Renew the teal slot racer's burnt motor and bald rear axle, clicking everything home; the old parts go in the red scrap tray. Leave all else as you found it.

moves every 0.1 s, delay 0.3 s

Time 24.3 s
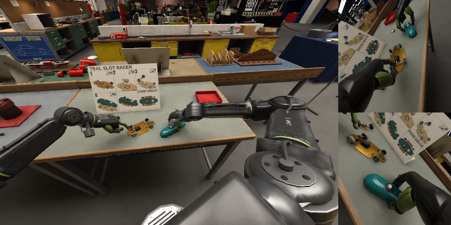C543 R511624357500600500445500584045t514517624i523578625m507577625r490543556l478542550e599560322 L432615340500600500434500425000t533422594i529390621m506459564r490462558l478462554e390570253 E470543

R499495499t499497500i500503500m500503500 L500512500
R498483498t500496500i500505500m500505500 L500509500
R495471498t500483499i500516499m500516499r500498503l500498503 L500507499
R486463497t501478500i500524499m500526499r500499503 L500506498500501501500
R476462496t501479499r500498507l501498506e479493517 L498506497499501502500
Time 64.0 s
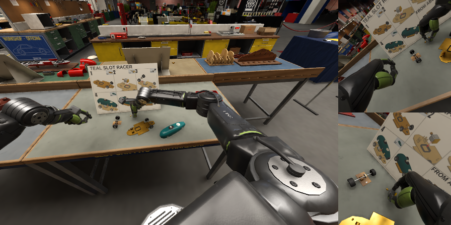C543 R447621380482598489448500585004t520534624i515563625m507545563r490543556l478542551e542567340 L401598337500600500520500402000t533422594i529390621m506459564r490462558l478462554e381558241 E470543

R500501499
R501501499t500525490
R501501499
R501501499
R501501499t499525490i505475489
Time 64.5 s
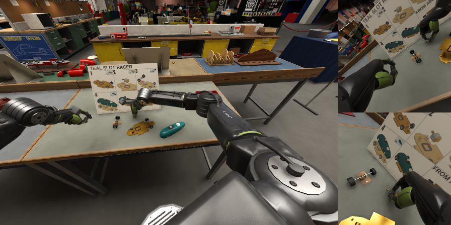C543 R447622380482598489448500585004t520534624i515563625m507545563r490543556l478542551e542568340 L401598337500600500520500402000t533422594i529390621m506459564r490462558l478462554e381558241 E470543

R501502499
R501499499
Rt499525489
hold
hold
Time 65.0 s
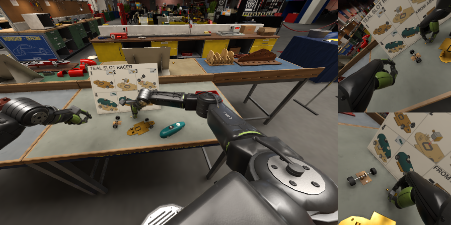C543 R447623380482598489448500585005t519534624i515562625m507545563r490543556l478542551e542569340 L401598337500600500520500402000t533422594i529390621m506459564r490462558l478462554e381558241 E470543

Rt499526490
hold
Rt499521492i503480492
Rt501508498i501492498
Rt502499500i500501500
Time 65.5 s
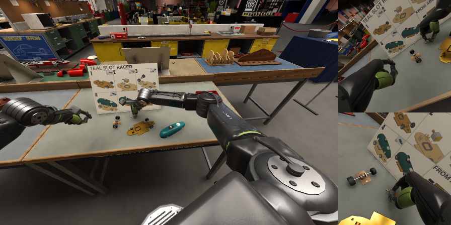C543 R447623380482598489448500585005t516534624i515562625m507545563r490543556l478542551e542568340 L401598337500600500520500402000t533422594i529390621m506459564r490462558l478462554e381558241 E470543

R501498499t502497500i500503500
Rt501496500i500504500
Rt499486499i500513500m500500502r500500503l500499501
Rt498488500i500510500m500499506r500498506l501498505
Ri500505500m500500507r500499504l500499504
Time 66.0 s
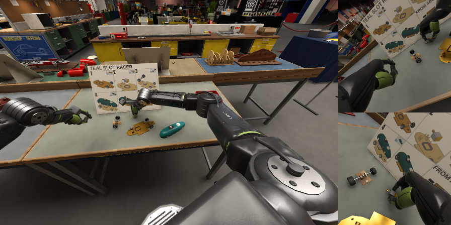C543 R447623380482598489448500585010t518530625i515566625m507545563r490543556l478542551e542568340 L401598337500600500520500402000t533422594i529390621m506459564r490462558l478462554e381558241 E470543

Rm500500506r500497504l500499503
Rm500500505r500498504l501498503
Rt499500500m500499504
Rr500500502l501499502
R500497499r500501502
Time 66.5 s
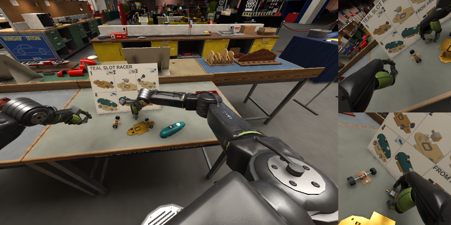C543 R447623380482598489448500585026t516518625i515575625m507544571r490540562l478539555e542568340 L401598337500600500520500402000t533422594i529390621m506459564r490462558l478462554e381558241 E470543

R500492499l500501501
R500486499
R501483499l500501501
R501482499
R501484500l500500501
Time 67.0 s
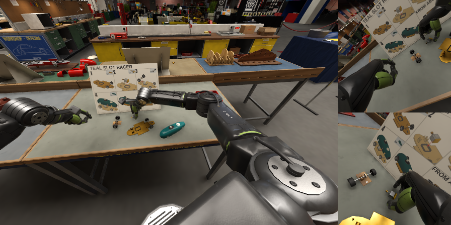C543 R447621380482598489448500585026t515518624i515575625m507543574r490540566l479538558e542568340 L401598337500600500520500402000t533422594i529390621m506459564r490462558l478462554e381558241 E470543

R501486499
R501489499
R500493499
hold
hold
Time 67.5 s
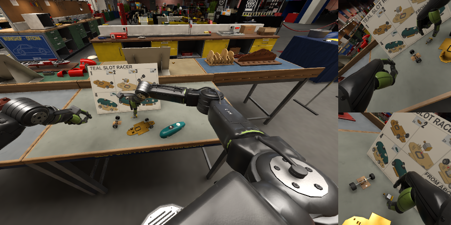C543 R447612380482598489448500585026t515518624i515575625m507543574r490541566l479539560e543564341 L401598337500600500520500402000t533422594i529390621m506459564r490462558l478462554e381558241 E470543

R501499499
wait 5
R501499499
hold
hold
R501507499500503500500t500501500
R502514499500505500500
R501517499500506500500
R501514499500506500500
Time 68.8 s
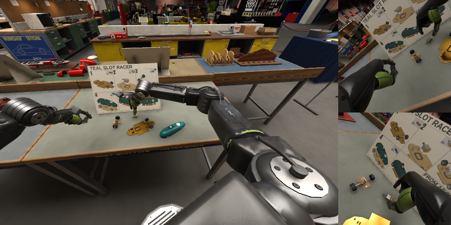C543 R447613380482598489449500586026t515518625i515575625m507543574r490541566l479539560e543564341 L401598337500600500520500402000t533422594i529390621m506459564r490462558l478462554e381558241 E470543

R501513498500505500500
R501511498500503500500
R501509499
R501506499e497500500
R500502499
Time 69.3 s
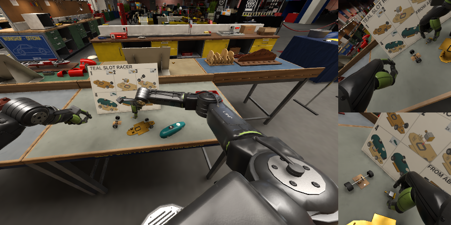C543 R448621380481598491457500590025t515519625i515575625m507543574r490541566l479539560e542568340 L401598337500600500520500402000t533422594i529390621m506459564r490462558l478462554e381558241 E470543

hold
R501499499
hold
Rt500505500i500496500
hold
Rt500505500i500496500
Rt500505500i500496500
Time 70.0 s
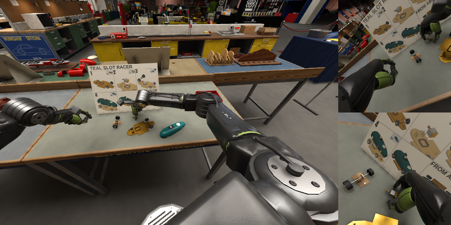C543 R448623380481598491458500591025t515519625i515575625m507543574r490541566l479539560e542569340 L401598337500600500520500402000t533422594i529390621m506459564r490462558l478462554e381558241 E470543

Rt500504500i500496500
Rt500505500i500496500
Rt500505500i500496500
Rt500505500i500496500
Rt500504500i500495500
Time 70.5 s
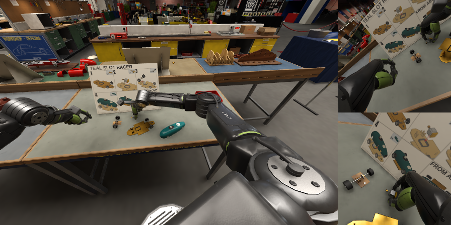C543 R448623380481598491458501591014t515527625i515568625m507543574r490541566l479539560e542569340 L401598337500600500520500402000t533422594i529390621m506459564r490462558l478462554e381558241 E470543

Rt499505500i500495500
Rt500506498i501494498r500500499
Rt501516494i502485494m500500498r500500497l501501498
Rt503525490i504476490m500500497
Rt503526489i504476490m500500497r500500497l501500497
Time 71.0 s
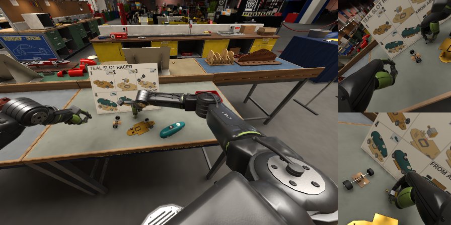C543 R448623380481598491458500591006t515532625i515564626m507543574r490541566l479539560e542569340 L401598337500600500520500402000t533422594i529390621m506459564r490462558l478462554e381558241 E470543

R501496499i505475490m500500497r500500497l500500497
R502484496m500500497r500500497
R503470492m500500497r500500497l500500498
R507462482501499500500m500500497r500500497l500501498
R511463472500497500500
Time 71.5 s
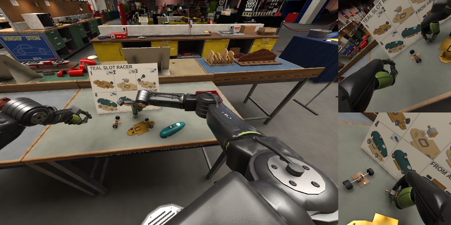C543 R448623380481598491458501591004t515534624i515563625m507544570r490541562l479539556e542569340 L401598337500600500520500402000t533422594i529390621m506459564r490462558l478462554e381558241 E470543

R515478462500493500500m500500497r500501497l500501498e521489502
R517495457500491500500
R515511463499493500500
R511521473m500501498r499501499l500501499
R506523484
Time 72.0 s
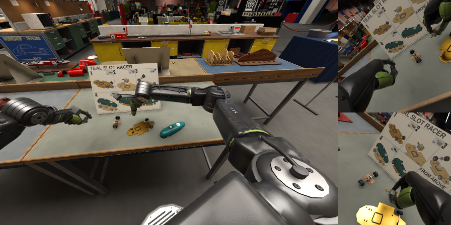C543 R453608366482598491452499587004t515534624i516563625m507544565r490541558l478541553e553562342 L401598337500600500520500402000t533422594i529390621m506459564r490462558l478462554e381558241 E470543

R503518493500499499500
R501510497
hold
R500500499
hold
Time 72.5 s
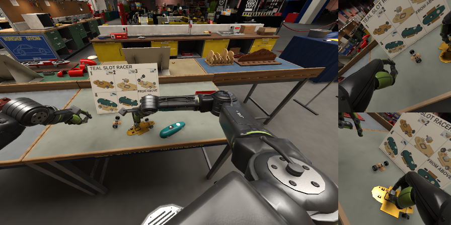C543 R457617356483598489447500585004t515534624i516563625m507545563r490542556l478542551e556567340 L401598337500600500520500402000t533422594i529390621m506459564r490462558l478462554e381558241 E470543

hold
hold
R501502498
R501505498500499501500
R501506498
R501505499500500500500
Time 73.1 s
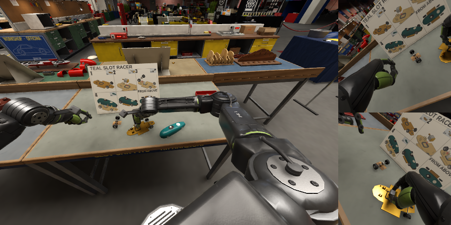C543 R457618356483598489447500585004t515534624i516563625m507545563r490542556l478542551e556568340 L401598337500600500520500402000t533422594i529390621m506459564r490462558l478462554e381558241 E470543

hold
hold
R500499499
hold
hold
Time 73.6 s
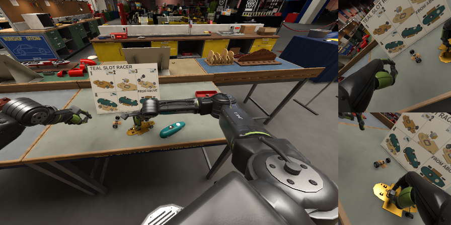C543 R457621356483598489447500584004t515534624i516563625m507545563r490542556l478542551e556569340 L401598337500600500520500402000t533422594i529390621m506459564r490462558l478462554e381558241 E470543

hold
R501500500
R501503500
R501505499
R500506499
R500506499
R501508499
R501509499
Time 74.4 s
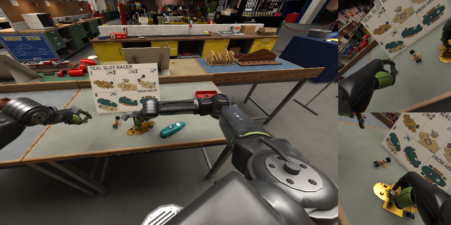C543 R457622356482598489447500584005t515534624i516563625m507545563r490542556l478542551e556570340 L401598337500600500520500402000t533422594i529390621m506459564r490462558l478462554e381558241 E470543

R501510499
R501511499
R502511499
R502512499
hold
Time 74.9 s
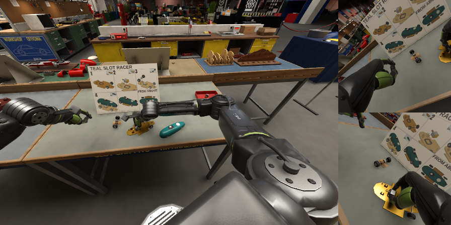C543 R456623356482598489446499584005t516534624i516562625m507545563r490542556l478542551e556571340 L400598337500600500520500402000t533422594i529390621m506459564r490462558l478462554e380558242 E470543

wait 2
Lt500507508i498500501m500500501
Lt497527523i493501502m500500504r500500502
Lt491561531i490503502m500500506r500499504l501500501
Lt486570521i490504501m500497508r500498506l501499503
Lt486558506i493504501m500497507l501500503
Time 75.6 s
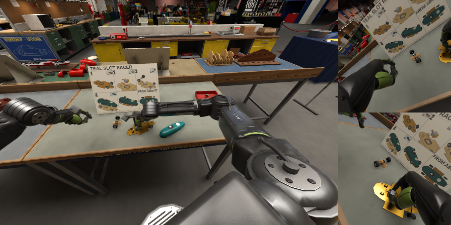C543 R456623357481598490446499584005t516533624i516562625m507545563r490542556l478542551e556571340 L400598338500600500520500402000t533426600i528390622m506459564r490462558l478462554e380558242 E470543

Lt491534496r500499503
Lt495517496l500500501
Lr500499501l500499501
R501511499t502520493i503482493r500501499
R501507499t501507498i501494498r500501500 Lr500500501l500499501
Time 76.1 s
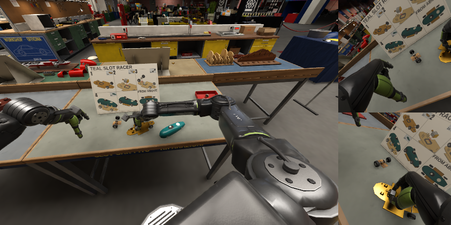C543 R456623357481598490446499584005t516533624i516562625m507545563r490542556l478542551e556571340 L400598338500600500520500402065t517505625i515394624m506457574r490460565l479462558e380558242 E470543

R501502498t500499500i500501500r500499500
R501501498t500497500i500503500r500499500
R501498498t500496500i500505500
R503485498t500482500i500518501m500499505r500500503l501498502
R506471499t500470500i500529501m500498507r500499503l500499502
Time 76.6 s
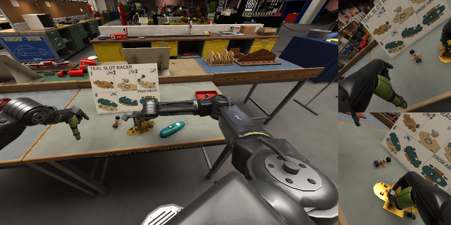C543 R457623356482598489447500584008t516531624i516563625m507545563r490542556l478542551e556571340 L400598337500600500520500402072t515512623i515395624m506457574r490460566l478461559e381558241 E470543

R515462499501500499500t499477500i499521500m499499507r500499507l500498505
R525462498501500498500t499489500i499509500m499500506l500500504 L502499501
R537474498502500496500l501500502e529480498 L508502511
R545488498503499495500i500499500m500501503r500500502l501500502 L516504522500501500500
R549496498503499494500r500500502l500500502 L522506532500502500500
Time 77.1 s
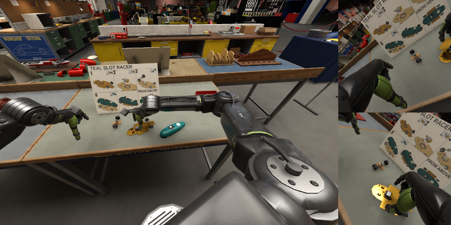C543 R460613356483598489447500585047t515505624i515590626m507543570r490540560l478540554e559566340 L401598337500600500520500402072t515512623i515395624m506457574r490460566l478461559e381558241 E470543

R550498498503499493500m500500501r500500502l500500502 L526507538500502501500
R550499498503499493500 L527508539500502501500
R548500497503499493500 L525508538501502500500
R543503497503499494500l501499501 L521512533
R536507497502500496500 L517515526
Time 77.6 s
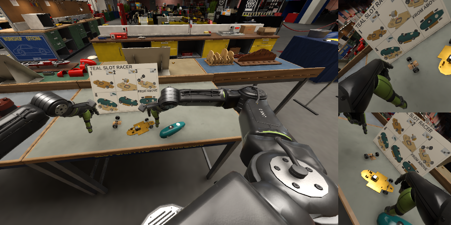C543 R484606355492600495446500584049t515503625i515590626m506544574r490540565l478540558e578559336 L409601350500600500518500402072t515512623i515395624m506457574r490460566l478461559e389559254 E470543

R525511497501500498500 L512516517
R515513498 L507515511e514504510
R507509499500500499500 L502509505
R503504499 L500503501
hold
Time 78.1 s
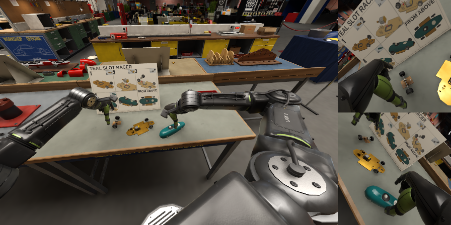C543 R506610355501600499445501584049t515503625i515590625m506543574r490540566l479539560e596557325 L420609367501600500516500401072t515512623i515395624m506457574r490460566l478461559e404562270 E470543

hold
hold
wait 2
R499498499
R498498498
hold
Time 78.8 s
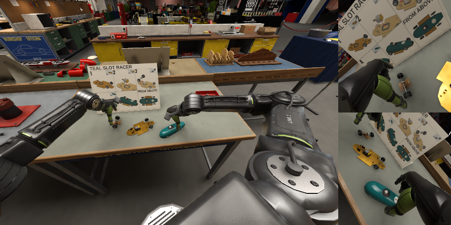C543 R508612355501600499445502584049t515503625i515590625m506543574r490540566l479539560e597557324 L420611369501600500516500401072t515512623i515395624m506457574r490460566l478461559e405563270 E470543

hold
hold
L500506498500501501500
L501513497
L502515497500501500500
L501513498
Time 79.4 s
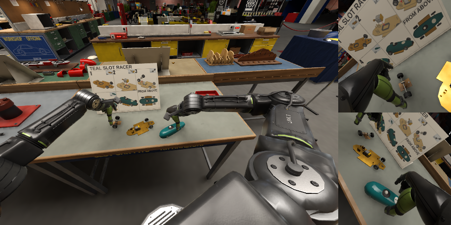C543 R507612354501600499445501584049t515503625i515590625m506543574r490540566l479539560e597557325 L420612369500600500516500401072t515512623i515395624m506457574r490460566l478461559e405563270 E470543

L500512497500501500500
L500510497
L500507498
L500506499
hold
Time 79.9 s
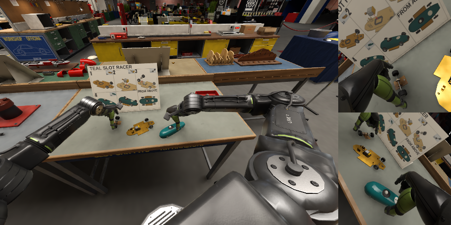C543 R507612354501600499445502584049t515503625i515590625m506543574r490540566l479539560e597557325 L421620368500600500514500401072t515512623i515395624m506457574r490460566l478461559e405567270 E470543

hold
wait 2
Lt500490502i500505502
Lt500484501i500511501
Lt500486501i500511501
Lt500496500i500507500
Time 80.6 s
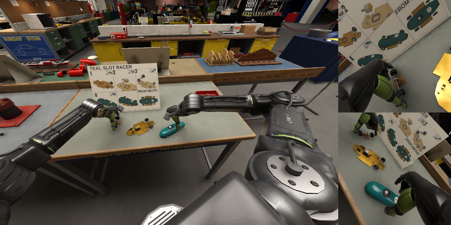C543 R507612354501600499445502584049t515503625i515590625m506543574r490540566l479539560e597557325 L421622368500600500514500401071t515512623i515395624m506457574r490460566l478461559e406568270 E470543

Lt500494501i500508502m501500499r500500499
Lt501480501i501521502m501500497r500500497l501499498
Lt502467498i502532499
Li502531499m500500497r500500497l501499497
L500496498t502467497i502531498m500500497r500500497
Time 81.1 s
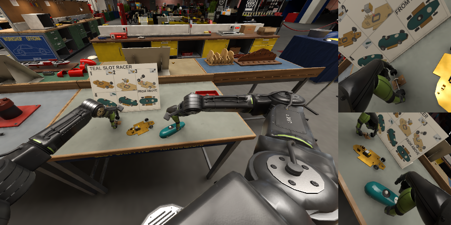C543 R507612354501600499445502584049t515503625i515590625m506543574r490540566l479539560e597557325 L421622368500600500514500401053t515499625i515406626m506457574r490460566l478461559e406568270 E470543

L503484496t501467497m500500497r500500497l500500498
L508470493m500500497r500500497l500500498
L518467488501495500500
L527473484501489500500m500500497r500499497l500499498e497486501
L530485482500485500500
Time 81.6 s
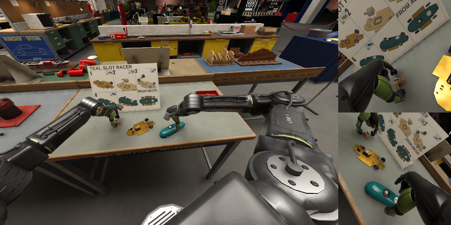C543 R507612354501600499445502584049t515503625i515590625m506543574r490540566l479539560e597557325 L422618367500600500514500401051t515498625i515407626m507456569r490460561l479460555e405567269 E470543

L529494482500482500500m500500497r500499498l500499498
L529500483500481499500
L528501483500482499500i501532498m500499498r499499499l500499498
L528508483499487500500
L526515484499492500500e513507507
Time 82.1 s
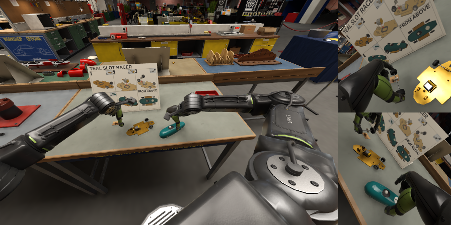C543 R507612355501600499445501584049t515503625i515590625m506543574r490540566l479539560e596557325 L436608359500600501538501408051t515497625i516407626m507456564r490459557l478459552e404562270 E470543

L517517489r500499499
L506516495500499500500
L501510498
L500504498
hold
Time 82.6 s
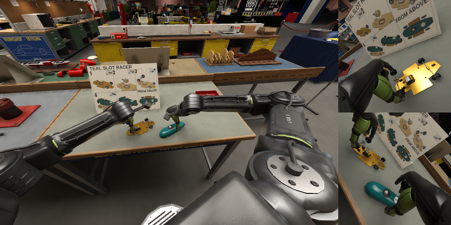C543 R507612354501600499445502584049t515503625i515590625m506543574r490540566l479539560e596557325 L448615353500600500554500416052t515498625i514407626m507455563r490458556l478458551e410566274 E470543

L500500499
L500499499
hold
hold
L500502498
L500505498
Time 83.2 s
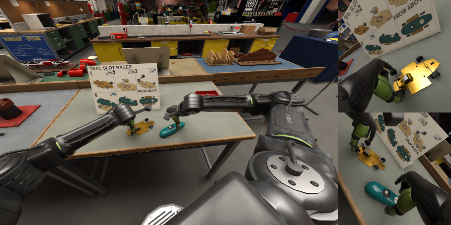C543 R507612354501600499445501584049t515503625i515590625m506543574r490540566l479539560e596557325 L449617352500600500554500416052t515498625i514407626m507455563r490458556l478458550e411568273 E470543

L500505498
L500503499
L500501499
L500500498
hold
hold
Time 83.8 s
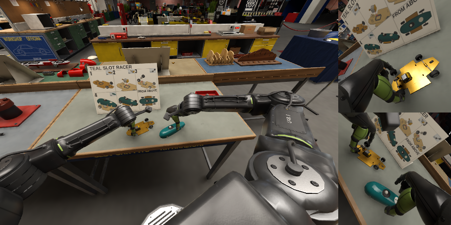C543 R507612354501600499445502584049t515503625i515590625m506543574r490540566l479539560e596557325 L449620352500600500554500416052t515498625i514407626m507455563r490458556l478458550e411569273 E470543

hold
L499500499
L499503499
L499505498
L500506498
L500506499
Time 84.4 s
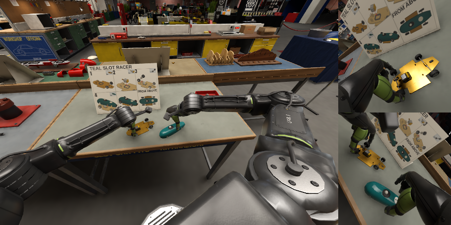C543 R507612354501600499445502584049t515503625i515590625m506543574r490540566l479539560e596557325 L449620352500600500554500416052t515498625i514407626m507455563r490458556l478458550e411569273 E470543

L500507498
L499509498
L499509498
L499510498
L499511498
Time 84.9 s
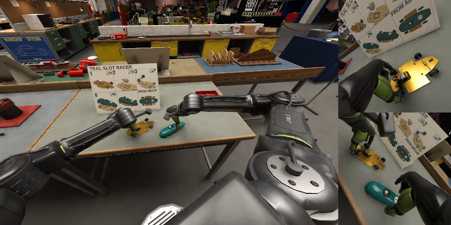C543 R507612355501600499445501584049t515503625i515590625m506543574r490540566l479539560e596557325 L448622353500600501554501416052t514498625i514407626m507455563r490458556l478458550e411571273 E470543

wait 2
L499500499t501484501i501516501
L499501498t501500500i500501500
L499502498t500502500i500498500
L499498497t500503500i500496500
R500498498 L500485497t500510499i500491499m500501503r500501502l500501501
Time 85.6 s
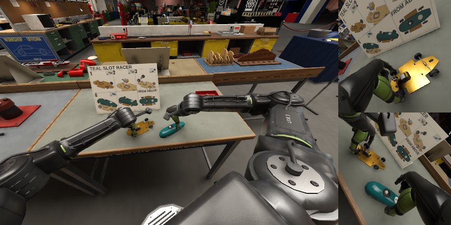C543 R507612355501600499445502584049t515503625i515590625m506543574r490540566l479539560e596557325 L448622353500600500554500416053t514499625i514408626m507455563r490458556l478458550e411570273 E470543

L498471497t501511498i501490498m500500506r500503503l501502505
L487465494m500501507r500501506l500502504
L473467490m500500506r500501504l501502505
L462475486t500501500m500500505r500500503l500501504e472486482
L456483484499500500500r500500502l501500504e470489477
